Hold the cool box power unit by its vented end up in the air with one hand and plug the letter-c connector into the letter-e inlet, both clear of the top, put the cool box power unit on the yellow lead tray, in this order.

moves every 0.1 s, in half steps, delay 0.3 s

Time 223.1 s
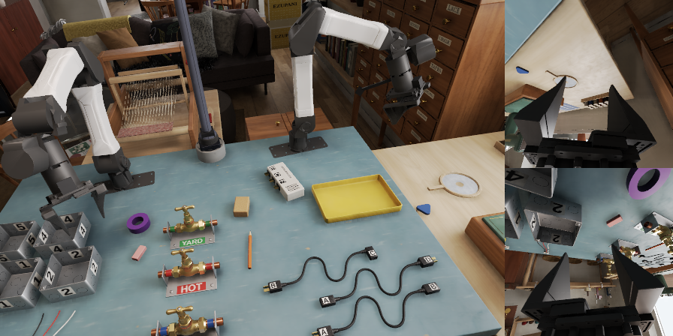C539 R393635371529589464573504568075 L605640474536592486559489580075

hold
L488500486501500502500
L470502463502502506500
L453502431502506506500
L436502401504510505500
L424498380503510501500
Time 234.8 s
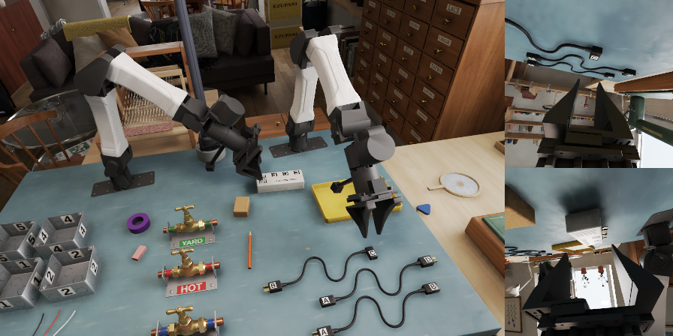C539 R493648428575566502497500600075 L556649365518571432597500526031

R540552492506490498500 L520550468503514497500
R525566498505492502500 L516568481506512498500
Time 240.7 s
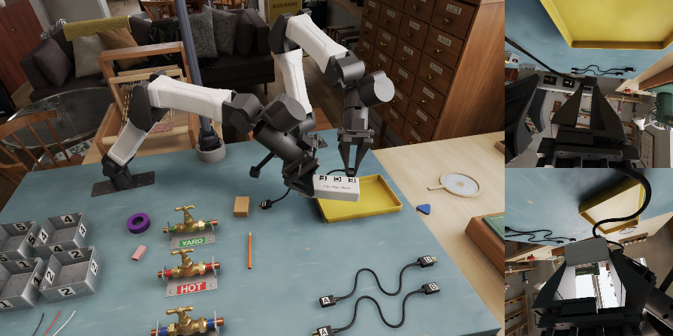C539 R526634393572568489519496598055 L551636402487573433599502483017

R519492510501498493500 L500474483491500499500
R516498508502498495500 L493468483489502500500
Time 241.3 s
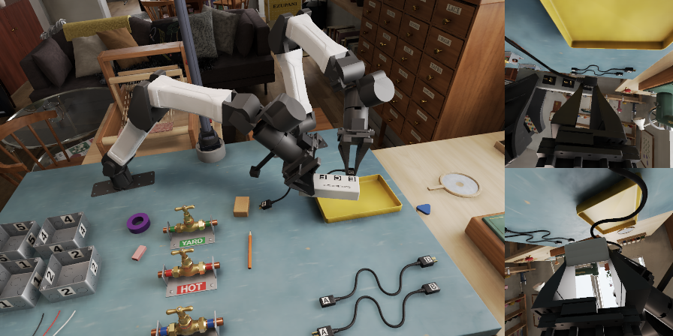C539 R526634394573568490518495598055 L551636402487573432599502483017

R522482517503494490500 L498466484
R527470524504492488500 L501466482488500498500
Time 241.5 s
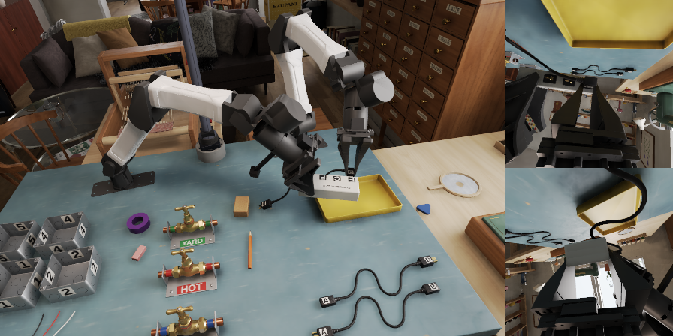C539 R526635394572569490518495598055 L550636402487572432599502483017

R528468526503490486500 L501468482
hold
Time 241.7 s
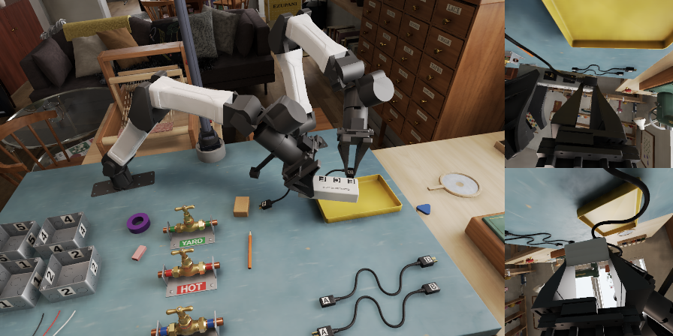C539 R526636394572569490518495598055 L550635402487572432599502483017

hold
R523470497499500487500 L504480499496502501500
R517470474495508487500 L505490513502504506500
R515470468493510488500 L501504530507504506500
L497516540507506506500
L496518532503506503500
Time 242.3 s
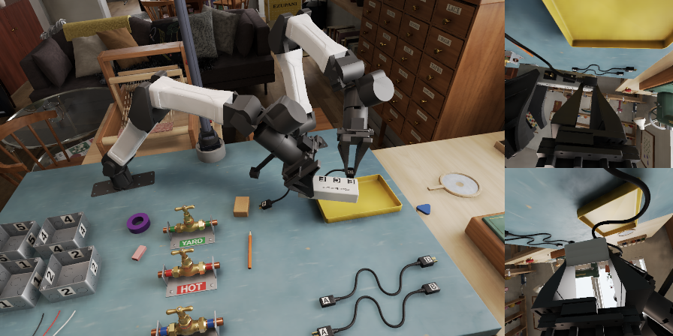C539 R526636394572569490518495598055 L550635402487572432599502483017

L495514519498506501500
L494512513496506500500
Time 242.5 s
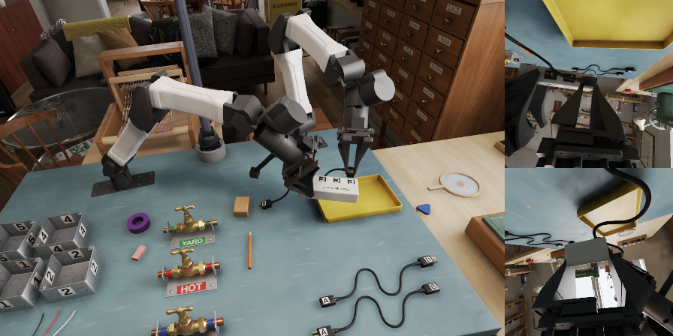C539 R525636393572569490519495598055 L551635403486573433599503484017

hold
hold
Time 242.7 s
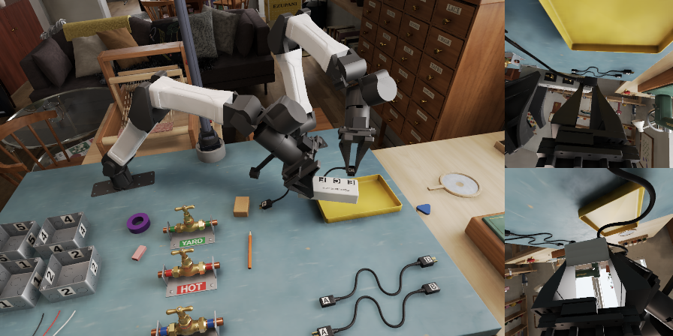C539 R525636393571569488520496598055 L552636405486574434599504484017

hold
hold
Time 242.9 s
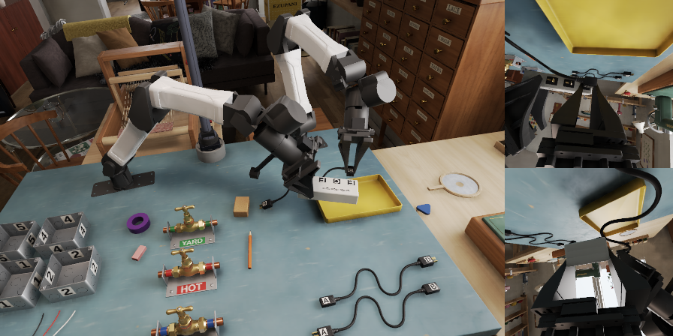C539 R525636392571569488520496598055 L551637406486574434598504483017

L500490478491508499500
L501484461488512498500
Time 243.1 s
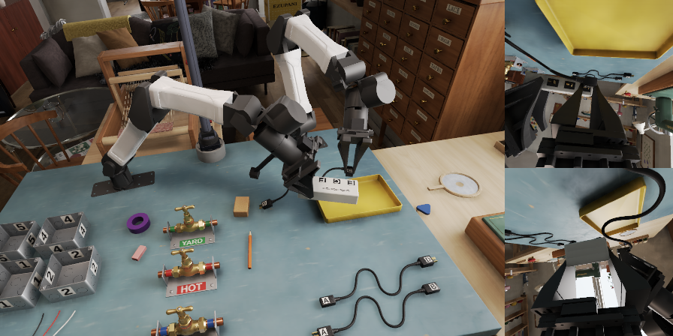C539 R525636392571569488520496598055 L551638407485574434598504483017

L498484451489510500500
R519468484 L498484447490508502500
L501480450
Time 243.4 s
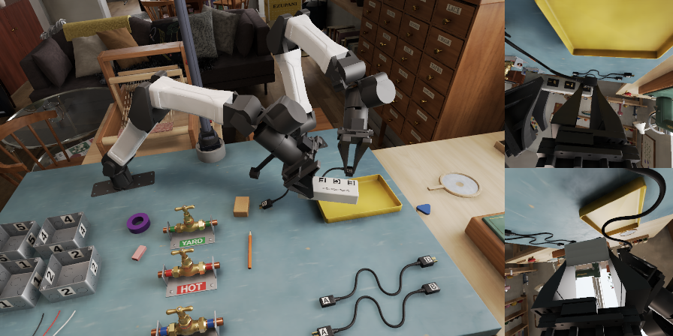C539 R525636392571569488520496598055 L551638406485574434598504482017

L502478458489502500500
R521468487497502486500 L504480468491500499500
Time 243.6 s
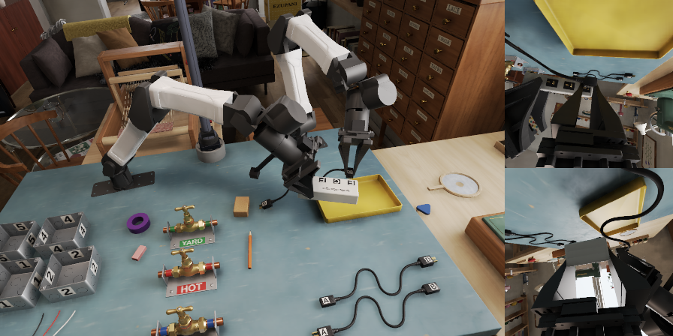C539 R525636392571569488520496598055 L551639405483574435598505481017

R521468494498500486500
R526468507501496487500
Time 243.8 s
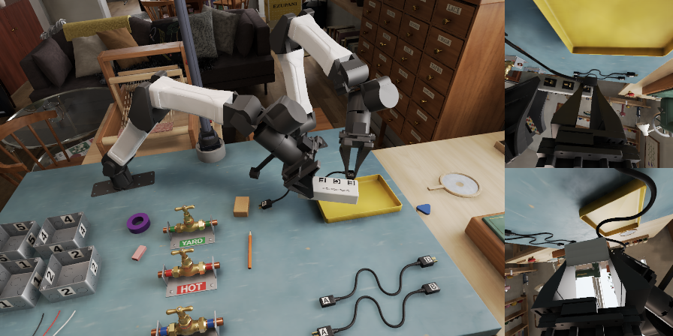C539 R525636392571569488520496598055 L551638403482574435598505479017

R528468517503492486500
R528468521
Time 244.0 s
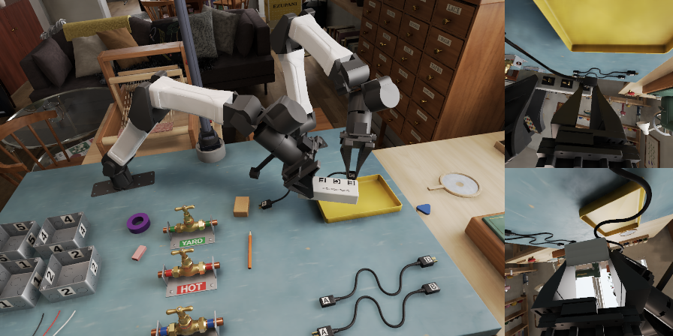C539 R525636392571569488520496598055 L551638402483573434598505479017

hold
R524472512
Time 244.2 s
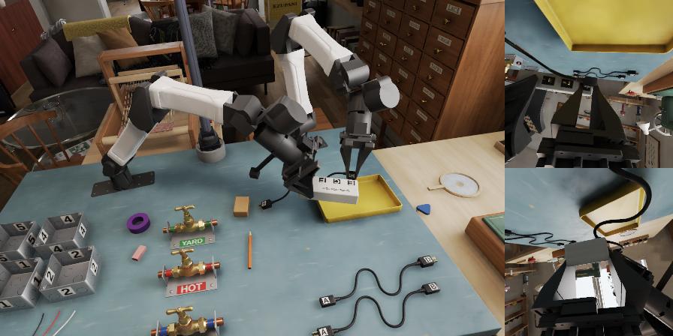C539 R525636393571569488520496598055 L551638402483573434598505479017

hold
R523474508 L503482480
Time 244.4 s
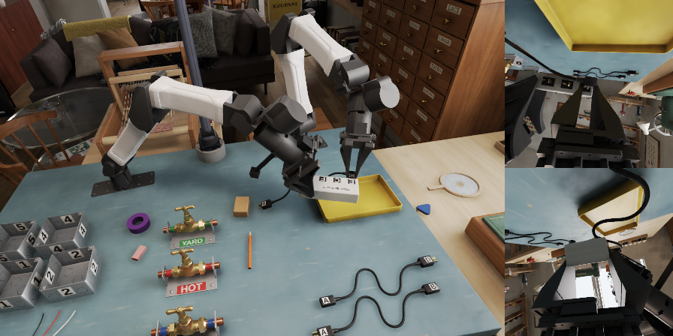C539 R526635394572569490519495598055 L551638402483573434598505479017

R521482509501496491500 L496472480491500499500
R519488510501496493500 L491464482489502500500
R517490510 L489460483
L487458484
L489458483
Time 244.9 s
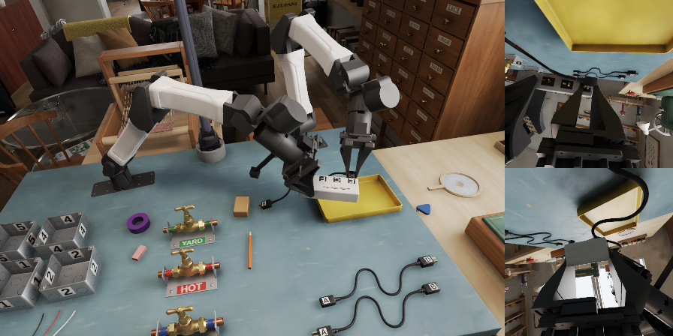C539 R526635394572569490518495598055 L551638402483573434598505480017

R520488511
R523480521504492490500 L495464483490500497500
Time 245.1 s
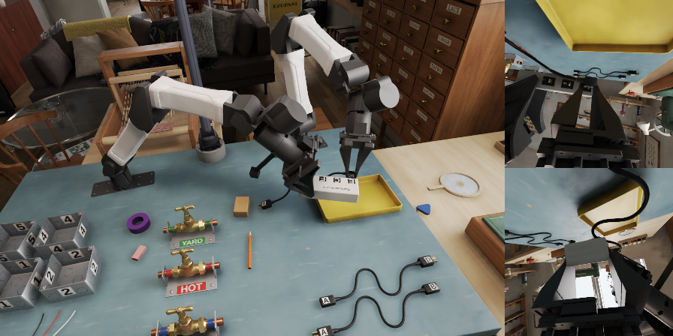C539 R526635394572569490518495598055 L550638402482573434598505479017

R528474527504490488500 L500468483
R528472527506490487500 L501468482
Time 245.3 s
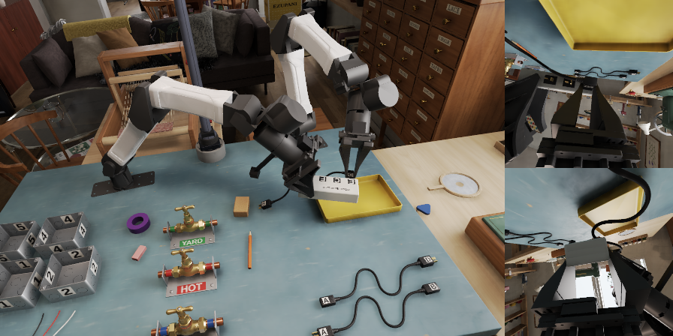C539 R526635394572569490519495598055 L550637401482573434598505479017

L501468482490500497500
R526472528
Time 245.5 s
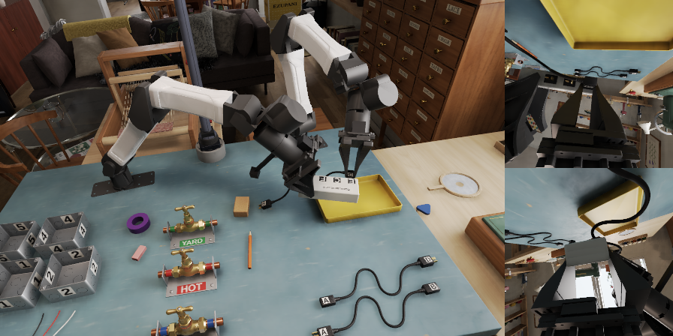C539 R526635394572569490519495598055 L550637401482573434598505479017

R526474528
R528472547507484486500 L500462474486502497500
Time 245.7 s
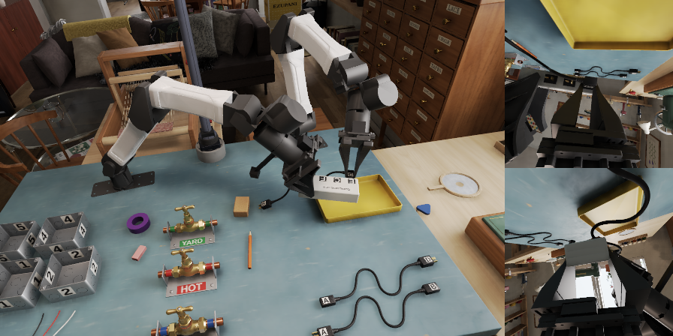C539 R526635394572569490518495598055 L550637401482573434598505479017

R534466644526452483500 L501426422462508492500
R537456759548414481500 L499382364434516486500
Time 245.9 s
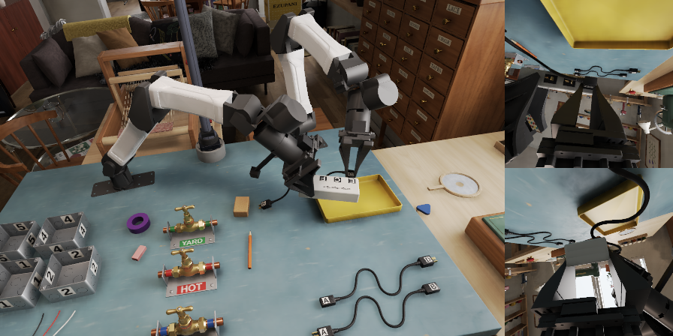C539 R526635394572569490518495598055 L550636401482573434598504479017

R522440871571376478500 L488330320406526480500
R503424958590346477500 L477284287384536475500
R497422974594340477500 L474274286380540475500
R499426947590350477500 L478282300385538477500
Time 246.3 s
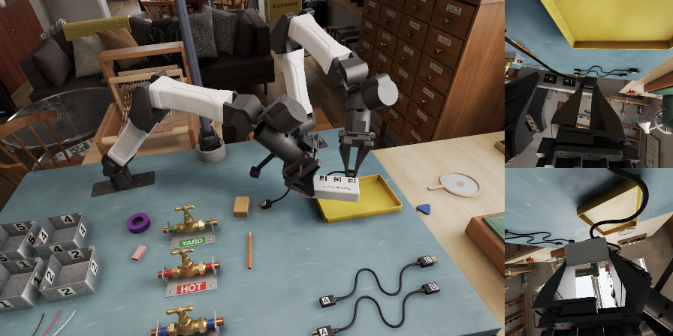C539 R526635395572568491517494598055 L550636401483573433598504479017

R520442839566386478500 L488330337409526483500
R500500500500500500500 L500500500500500500500
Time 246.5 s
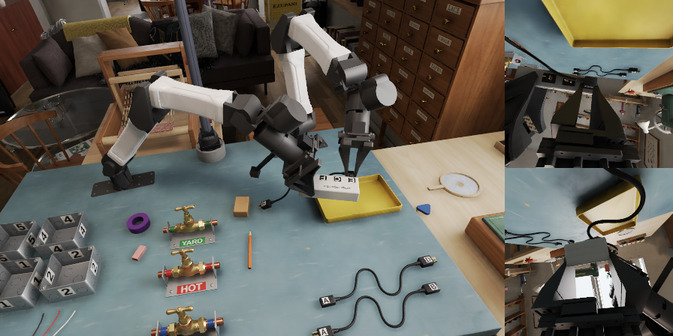C539 R526634397573568493515494599056 L550636399484572433598503480017

hold
hold
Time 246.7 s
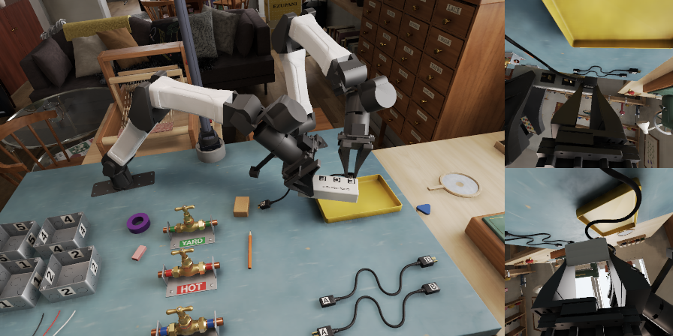C539 R526634398572569495514493599056 L549636398484572433598503480017

hold
hold
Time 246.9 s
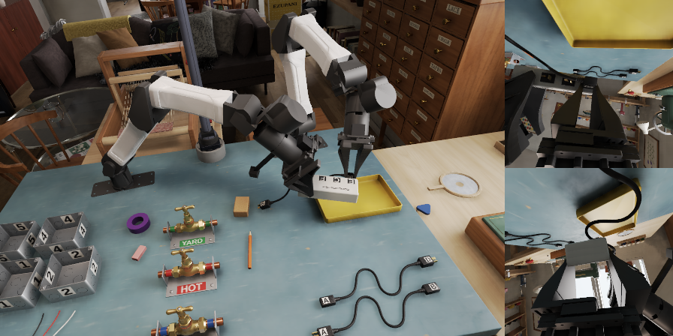C539 R526635398572569494514493599056 L549637398484573433598503480017

R502490516501496497500 L500492489
R495490487496506500500 L499500503500502500500
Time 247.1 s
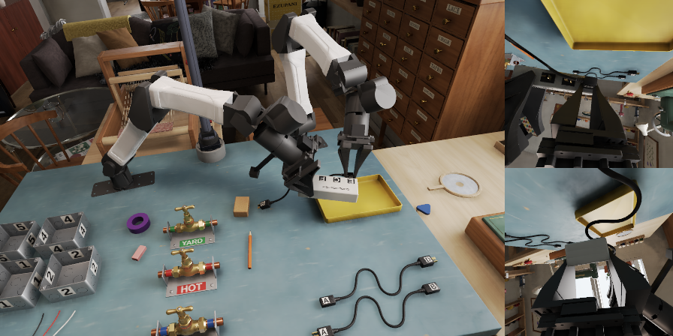C539 R526636396572569493516494599056 L549637400485574435598504481017

R488490464490514502500 L498506512504500500500
R493490488496506500500 L499500503500502500500
R503488518501496497500 L498492490494504500500
R506488532503492497500 L497492488
R506488530 L497490486
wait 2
L499492487493504499516
hold
R505486522501494497500
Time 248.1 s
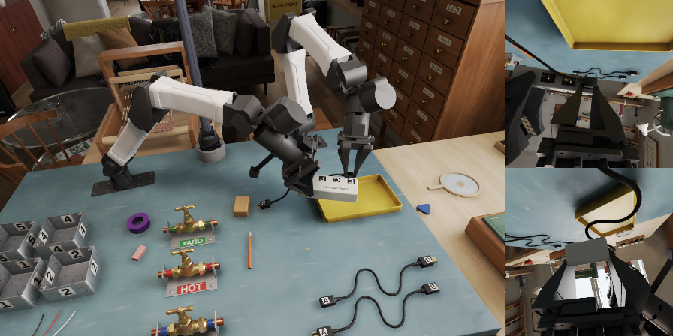C539 R525636395572569492517494598056 L550638400485575435598504482017

R507482519
hold
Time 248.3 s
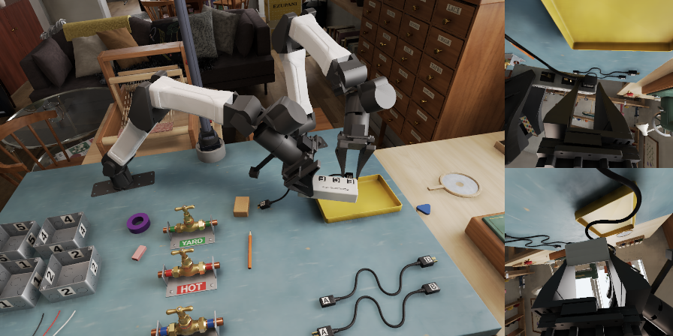C539 R525636396571570493517494598056 L550638400485574435598504481033

hold
L502476495491504499500
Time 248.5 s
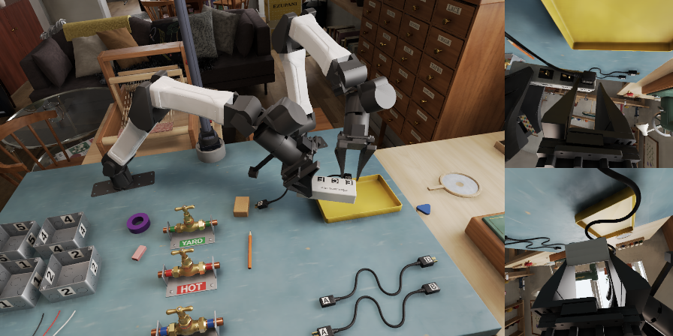C539 R525637396570571493517494598056 L550638400485574435598504481033

L507448508490506497500
L519422525488498498500
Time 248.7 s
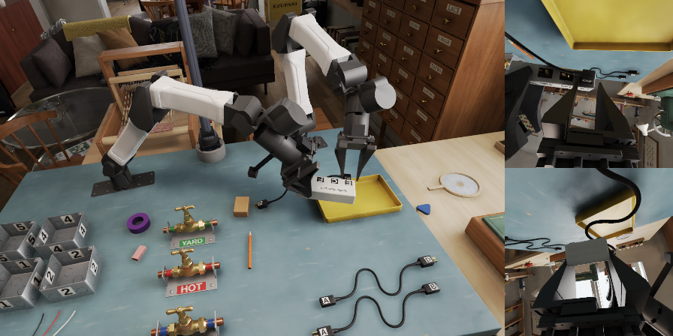C539 R524637396570571493517494598056 L549638400485574435598504481033

L534398547490484497500
R527482519499490487500 L549396558490468496500
R549490525496484480500 L554420560491456495500
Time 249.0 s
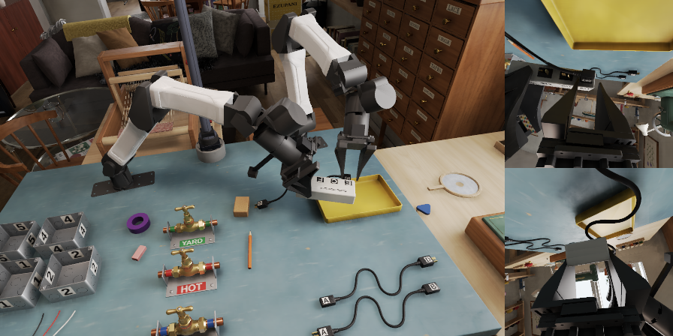C539 R524637396570571493517494598056 L550637400485574435598504482033

R573500537493478473500 L554452558497448499500
R595510548493474466500 L555478556501442502500
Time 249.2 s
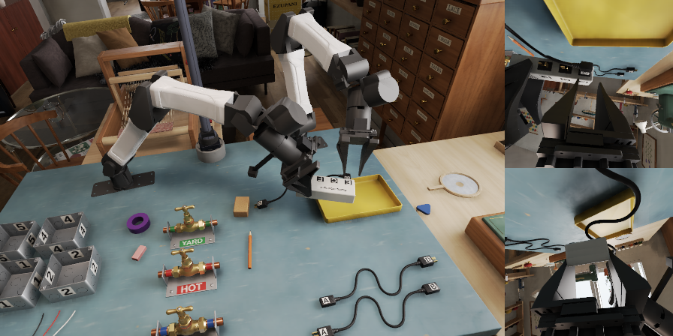C539 R524637397570571493516494598056 L552633402487573433599503484033

R616516559491470461500 L557488550501438504500
R631518564490468459500 L561488549501434502500
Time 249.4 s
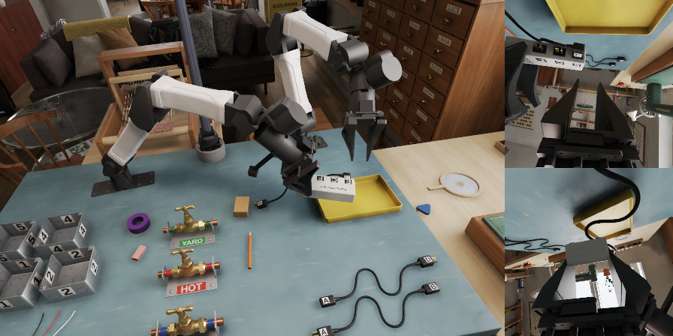C539 R525637398570571494516493599056 L557625405494570429600500492033

R625530558488470466500 L564478547497434499500
R601546541490478480500 L570462541492432497500
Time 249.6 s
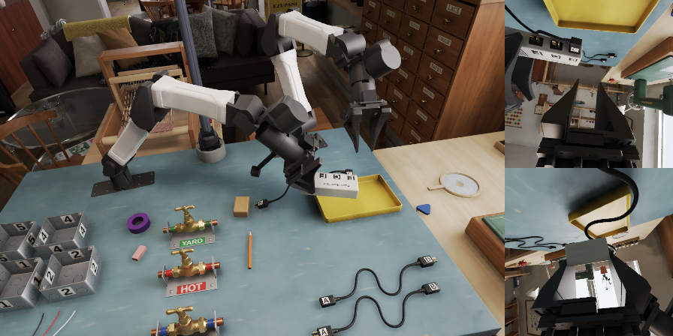C539 R528637400573568495512494599056 L560622409503569428600499503033

R576548523491484493500 L575454537489432494500
R551540510492490501500 L579450535486430493500
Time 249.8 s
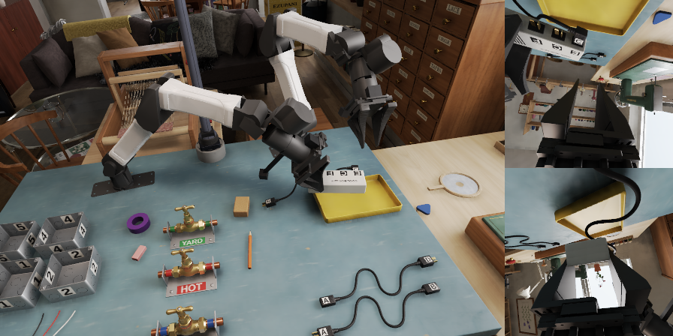C539 R534641404576564499506494600056 L564621411512569429599499516033

R527538502494494507500 L578448533485432491500
R507540501496496512500 L580450532485432491500
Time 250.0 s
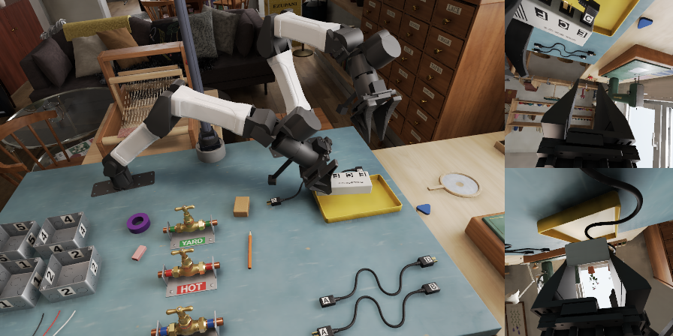C539 R540648408577564503500495600056 L568619415521569431596499529033

R493542503498498516500 L577452530487436490500
R486544503498498516500 L569456526487442490500
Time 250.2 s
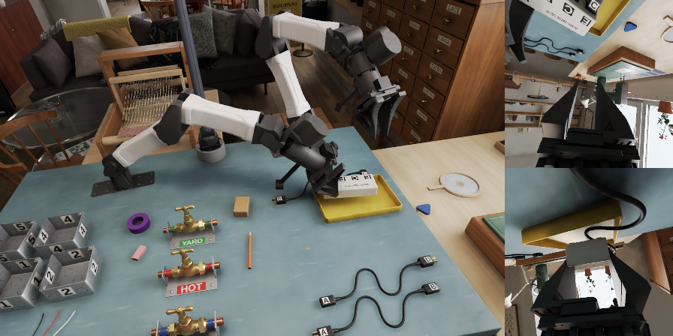C539 R545653410577564504498496600056 L572619418531569435591499542033

R488532503498498512500 L555460519490454491500
R486530503 L541466511
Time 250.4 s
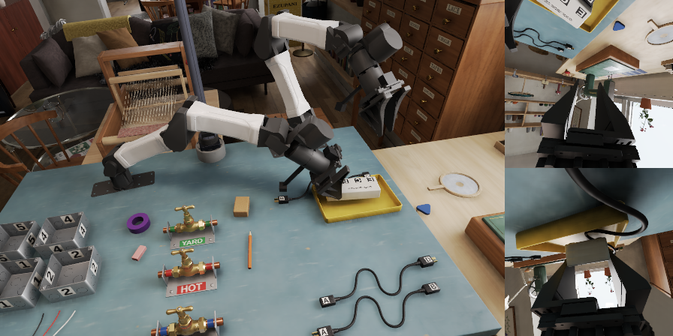C539 R546655410575566505497496600056 L576617420540568439584499554033

hold
hold
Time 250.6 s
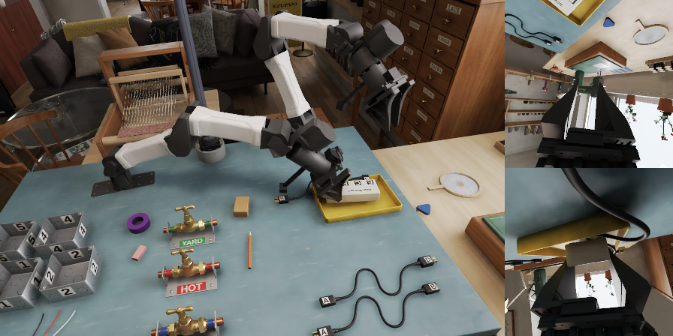C539 R545658410573568505497496600056 L580616422548567444576499564033

hold
R486546502498498512500
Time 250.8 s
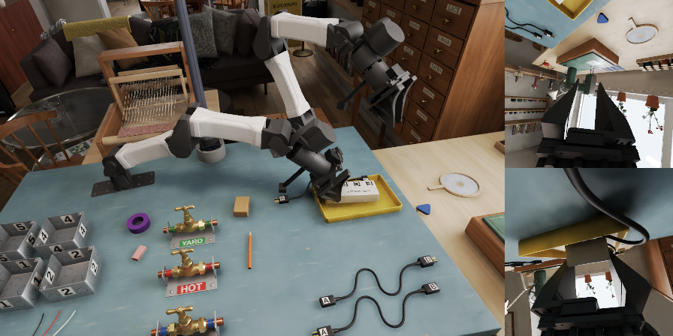C539 R545657410573568505497496600056 L582614424553566447571499570033

R485550500
R484554498499498513500
